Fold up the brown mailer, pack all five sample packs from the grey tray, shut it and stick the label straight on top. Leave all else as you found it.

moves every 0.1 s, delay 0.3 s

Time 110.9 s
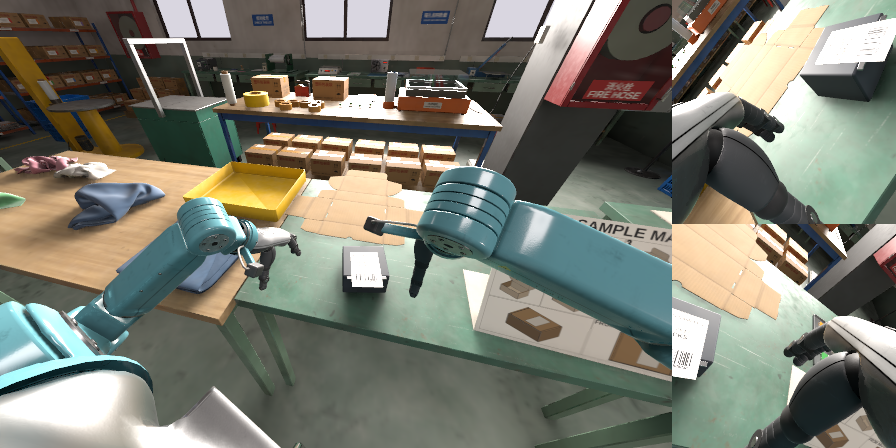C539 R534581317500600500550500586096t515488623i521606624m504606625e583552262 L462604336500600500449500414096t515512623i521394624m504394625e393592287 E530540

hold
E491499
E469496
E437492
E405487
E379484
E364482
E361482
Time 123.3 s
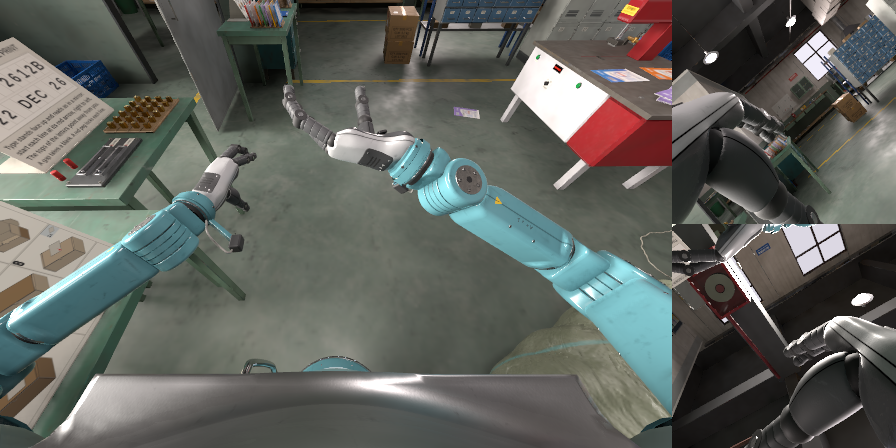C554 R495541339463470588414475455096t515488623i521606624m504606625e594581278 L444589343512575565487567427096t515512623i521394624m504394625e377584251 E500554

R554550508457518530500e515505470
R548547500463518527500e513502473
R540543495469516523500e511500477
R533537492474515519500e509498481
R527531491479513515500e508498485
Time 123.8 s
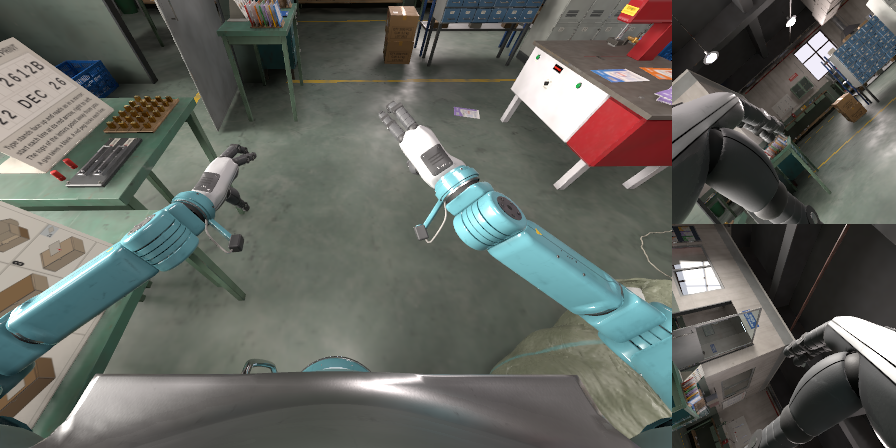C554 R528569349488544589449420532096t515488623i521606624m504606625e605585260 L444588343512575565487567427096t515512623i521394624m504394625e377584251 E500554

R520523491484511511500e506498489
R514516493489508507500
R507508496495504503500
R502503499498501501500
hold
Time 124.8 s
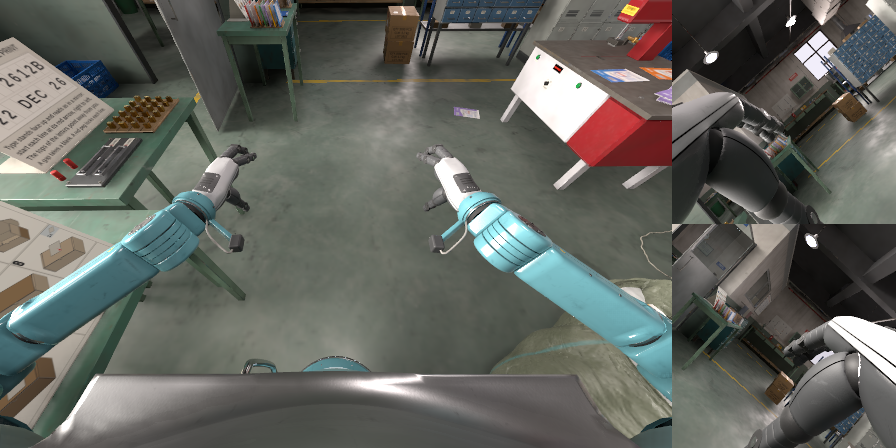C554 R544589343488574566487433573096t515488623i521606624m504606625e610584249 L444589343512575565487567427096t515512623i521394624m504394625e377584251 E500554

Le526529485
Le530529485
Le533528486
Le536526487
L500500500501500500500e538524489
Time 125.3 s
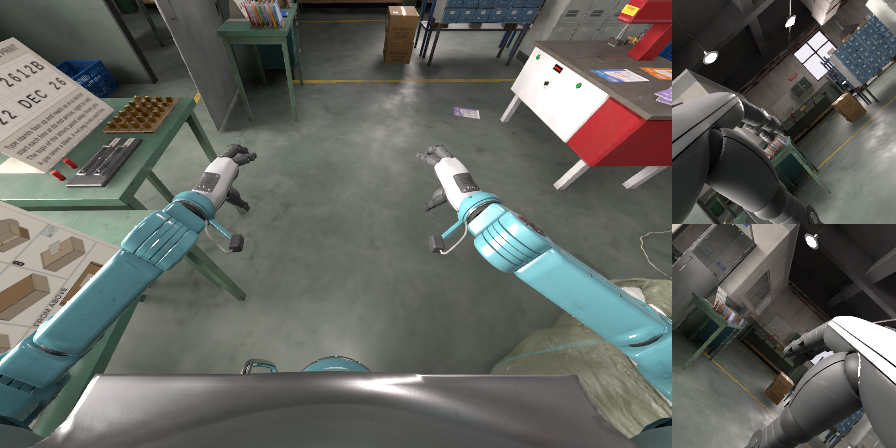C554 R544589343488574566487433573096t515488623i521606624m504606625e610584249 L444589343512575565487567427096t515512623i521394624m504394625e385593246 E500554

Le541522490
Le544519492
Le546515494
Le540511496
hold
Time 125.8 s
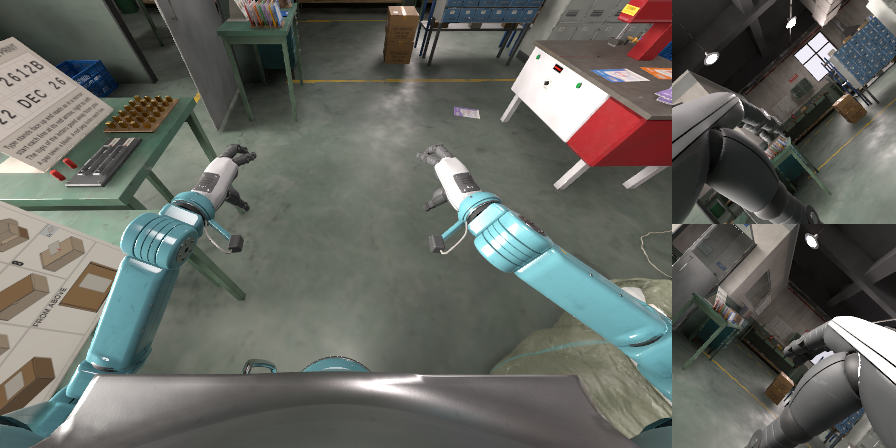C554 R544588343488574566487433573096t515488623i521606624m504606625e610584249 L444588343512574566487567427096t515512623i521394624m504394625e404606239 E500554

hold
R500500500
Re494508496
Re484520489
Re476528486
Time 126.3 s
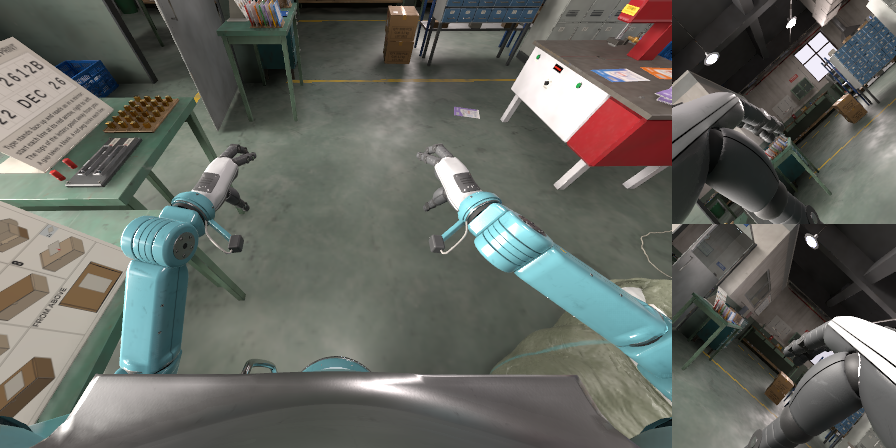C554 R544588343489574566487433573096t515488623i521606624m504606625e610584249 L444588343512574566487567427096t515512623i521394624m504394625e419611237 E500554

Re471529485
Re467529486
Re464527487
Re462525488
R500500500e460522490
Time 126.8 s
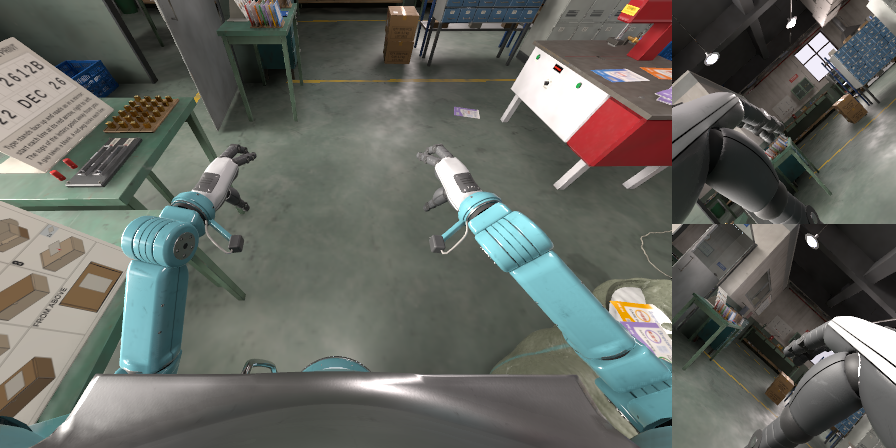C554 R544588343488575566487433573096t515488623i521606624m504606625e601595244 L444588343512574566487567427096t515512623i521394624m504394625e419611237 E500554

R500500500500501500500e458520491
R500500500e455517493
Re455514494
Re468508497
hold
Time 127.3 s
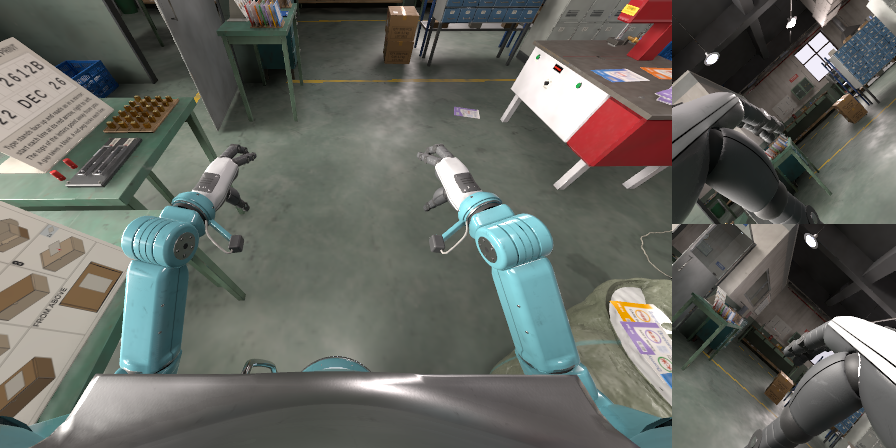C554 R544588343488574566488433573096t515488623i521606624m504606625e581607238 L444588343512574566487567427096t515512623i521394624m504394625e419611237 E500554

R501500500
hold
hold
hold
B502500500
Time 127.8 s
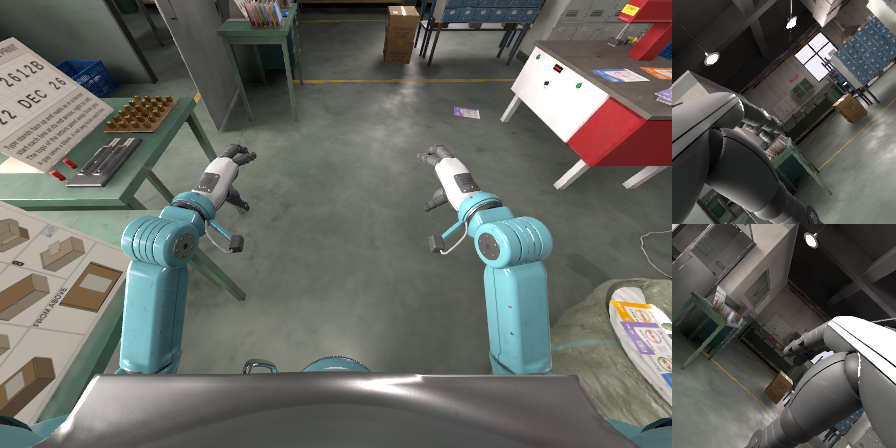C554 R544589343488574566488433573096t515488623i521606624m504606625e568611237 L444588343512574566487567427096t515512623i521394624m504394625e419611237 E500554

B506501500
B511501500
B515501500
B519501500
B523502500
B527502500
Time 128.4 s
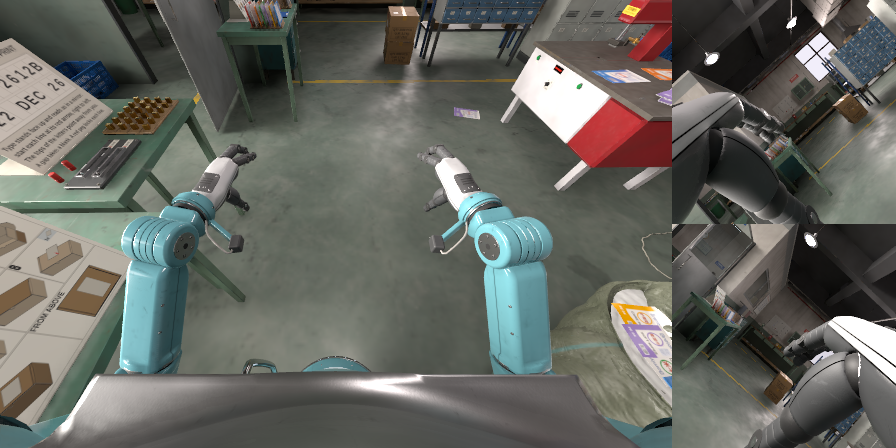C554 R545588343489574566488433573096t515488623i521606624m504606625e568611236 L444588343512574566487567427096t515512623i521394624m504394625e419611237 E500554

B531503500
B534503500
B538503500
B542503500
B545503500
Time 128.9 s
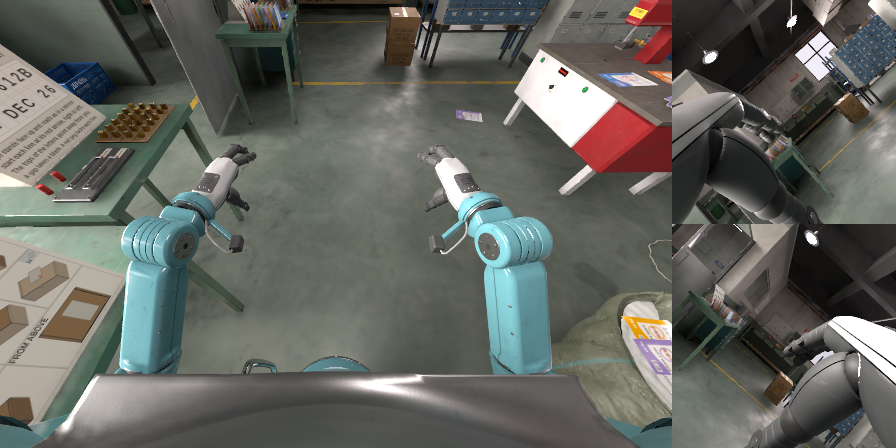C554 R544588343488574566488433573096t515488623i521606624m504606625e568611235 L444588343512574566487567427096t515512623i521394624m504394625e419611236 E500554

B548504500
B551504500
B554504500
B557504500
B559505499
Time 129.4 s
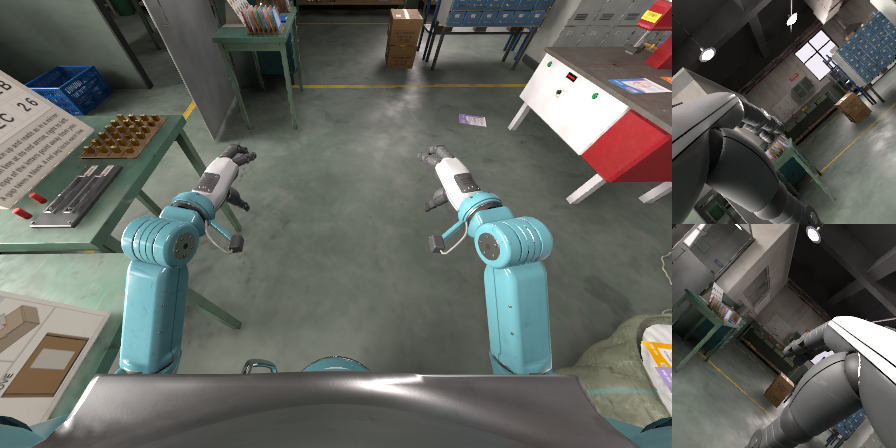C554 R544588343488574566488433573096t515488623i521606624m504606625e568611234 L444588343512574566487567427096t515512623i521394624m504394625e419611235 E500554

B561505499
B564505500
B566505500
B568505500
B569505500
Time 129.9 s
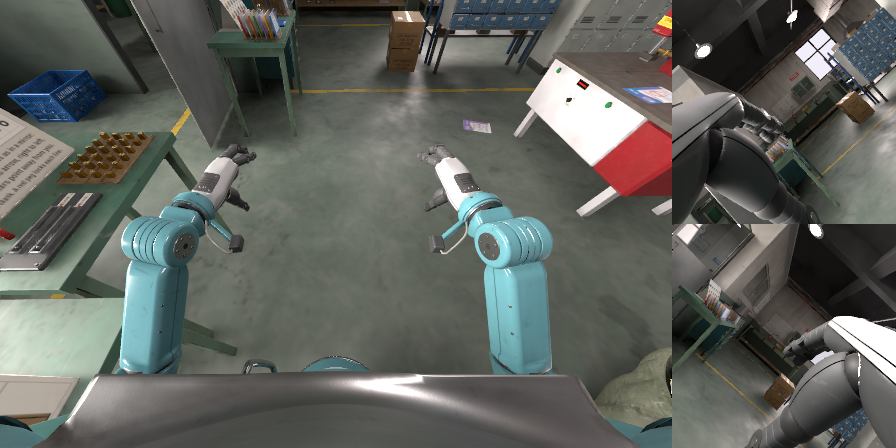C554 R545588343489574566488433573096t515488623i521606624m504606625e568611233 L444588343512574566487567427096t515512623i521394624m504394625e419611234 E500554

B570506500
B571506500
B572506500
B573505500
B573505500
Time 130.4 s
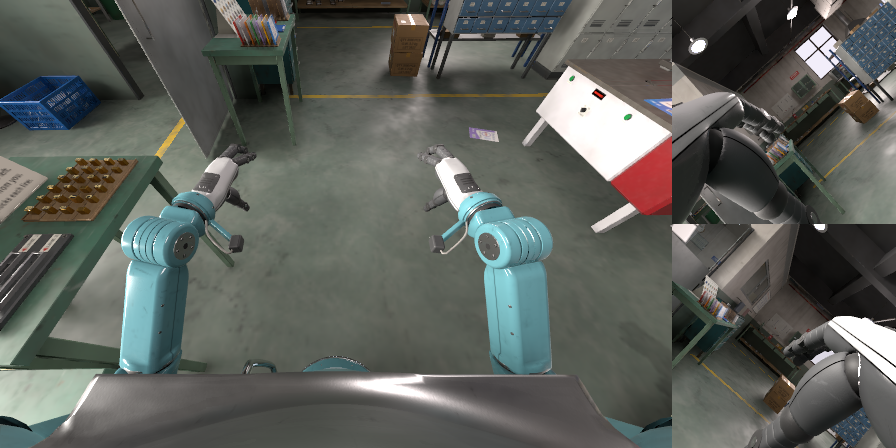C554 R544588343488574566488433573096t515488623i521606624m504606625e568611233 L444588343512574566487567427096t515512623i521394624m504394625e419611233 E500554

B573506500
B573506499
B573506499
B573506500
B572505500
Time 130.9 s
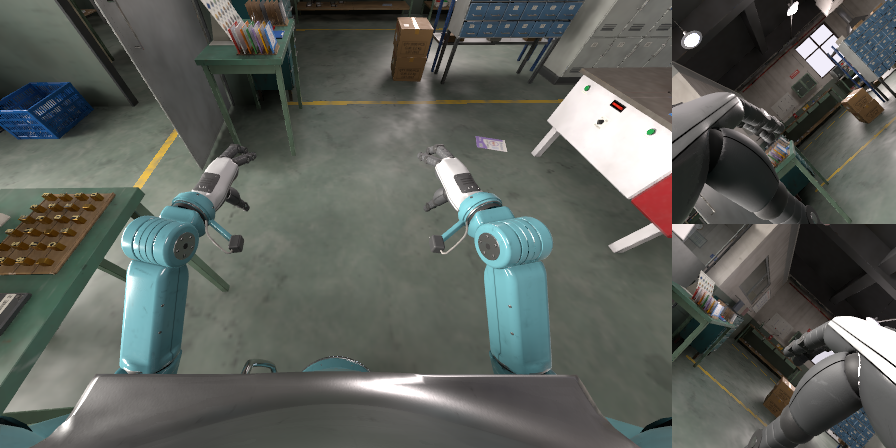C554 R544588343488574566488433573096t515488623i521606624m504606625e568611232 L444588343512574566487567427096t515512623i521394624m504394625e419611233 E500554

B570505500
B568505500
B567506500
B566506500
B564505500
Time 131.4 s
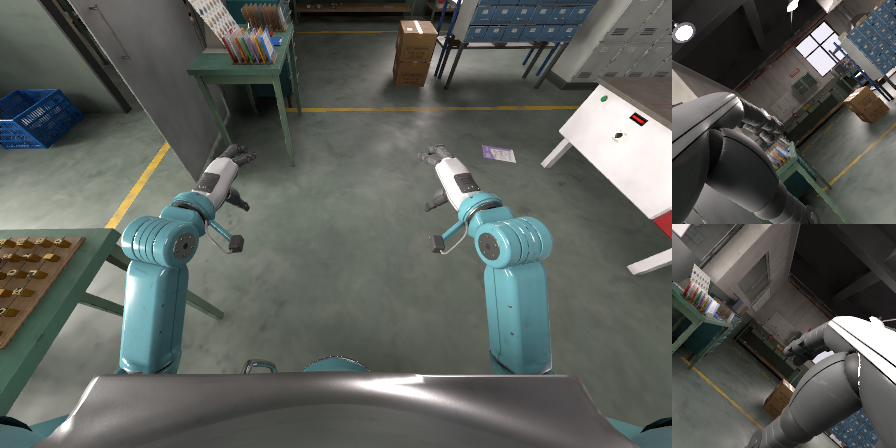C554 R544589343488574566488433573096t515488623i521606624m504606625e568611233 L444589343512574566487567427096t515512623i521394624m504394625e419611233 E500554

R500500500 B561504500
B559504500
B557504500
B554505500
B551504499
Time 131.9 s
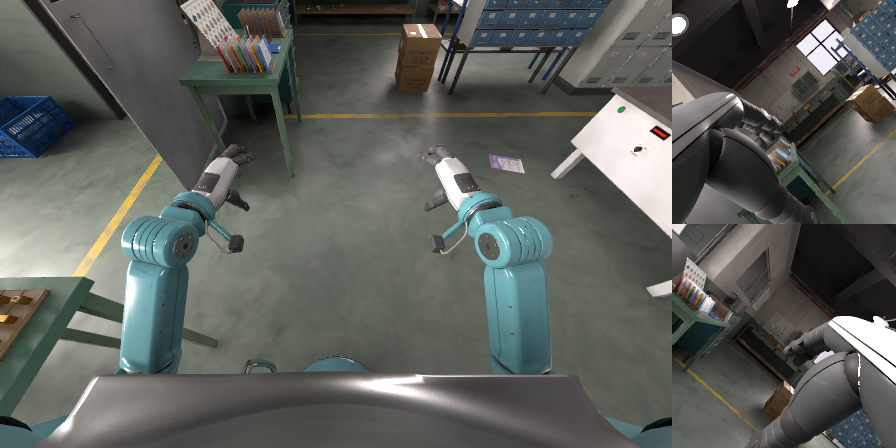C554 R544589343489574566488433573096t515488623i521606624m504606625e568611233 L444588343512574566487567427096t515512623i521394624m504394625e419611234 E500554

B548504499
B544503500
B541503500
B538503500
B534503500
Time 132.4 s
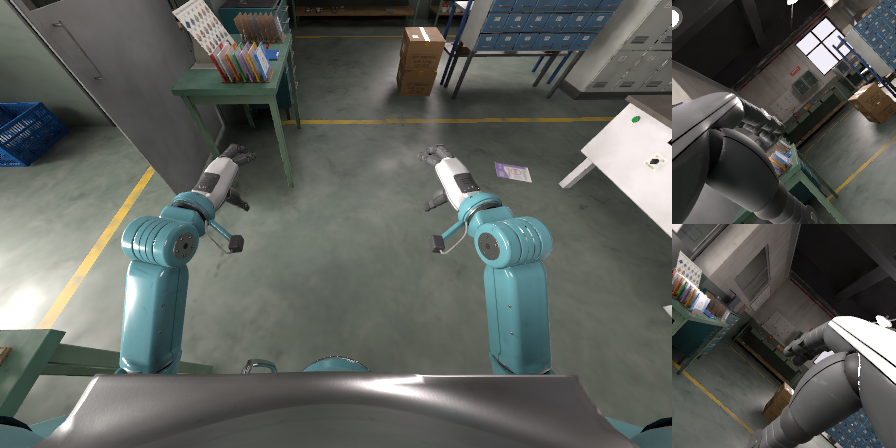C554 R544589343488574566488433573096t515488623i521606624m504606625e568611234 L444588343512574566487567427096t515512623i521394624m504394625e419611235 E500554

B530503500
B526502500
B523501500
B519501500
B514501500
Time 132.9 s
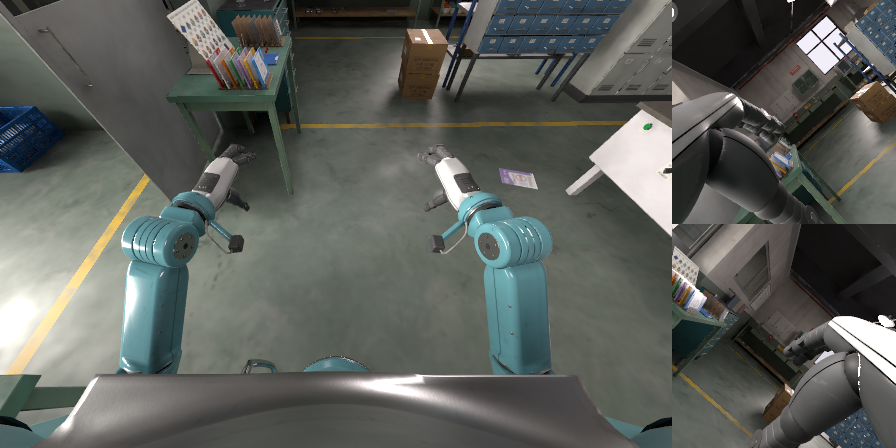C554 R544589343489574566488433573096t515488623i521606624m504606625e568611235 L444589343512574566487567427096t515512623i521394624m504394625e419611236 E500554

B510501500
B506501500
hold
B503500502
B507500506
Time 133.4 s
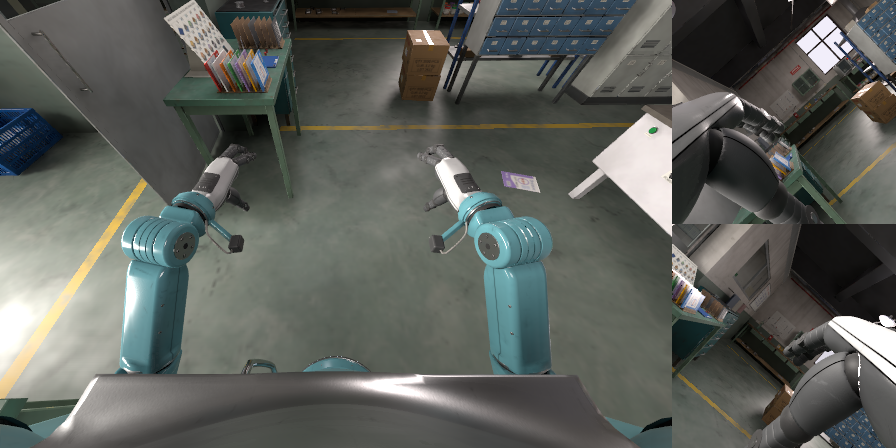C554 R544588343489574566488433573096t515488623i521606624m504606625e568611236 L444588343512574566487567427096t515512623i521394624m504394625e419611237 E500554

B512500511
B517500515
B522500518
B526501521
B530501525
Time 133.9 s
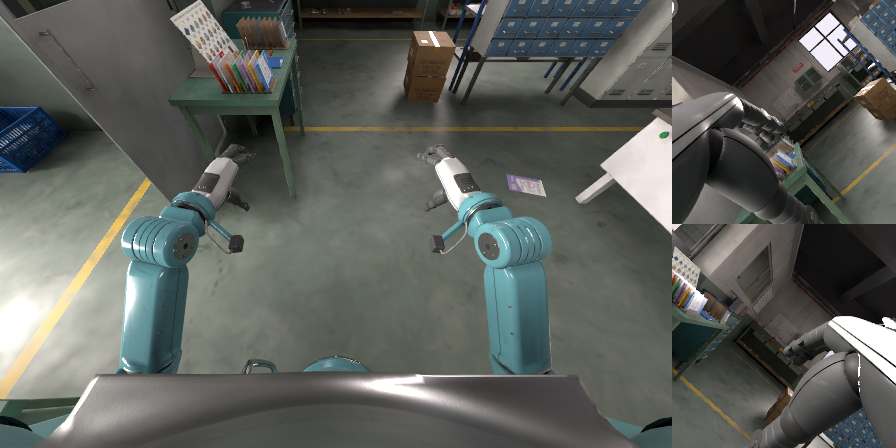C554 R544588343489574566488433573096t515488623i521606624m504606625e568611235 L444588343512574566487567427096t515512623i521394624m504394625e419611237 E500554

B534501530
B538501533
B542501536
B545502540
B549502543
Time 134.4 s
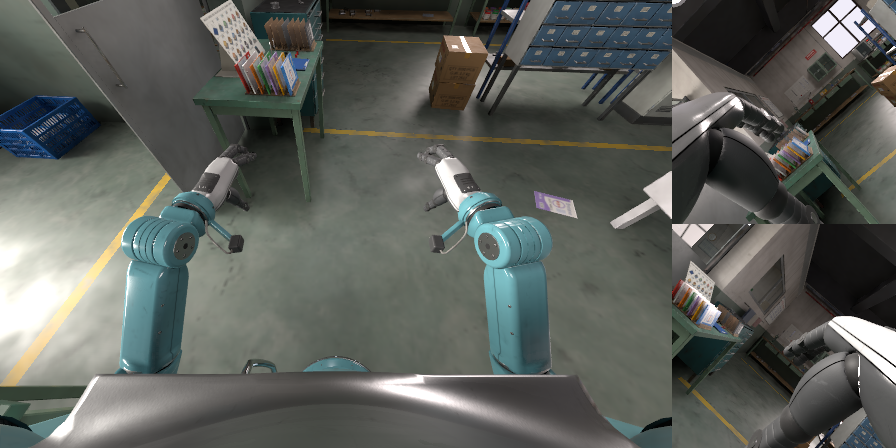C554 R544588343489574566488433573096t515488623i521606624m504606625e568611234 L444588343512574566487567427096t515512623i521394624m504394625e419611236 E500554

B553502545
B556502548
B558503551
B561503553
B563503555
